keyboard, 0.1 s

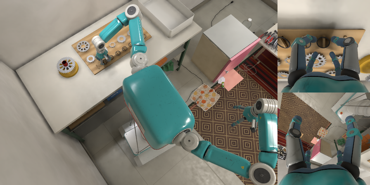R 552 1050 268, 0 100 0, -49 0 87, 126, tips 0 -73 123, 72 0 123, 0 72 123, -72 0 123. L -281 1281 781, -1 100 0, -12 0 -99, 53, tips 0 34 123, 33 0 123, 0 -33 123, -33 0 123. Base. Camera 1332, -1 93 37, 100 1 0

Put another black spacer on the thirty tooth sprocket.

L> f5
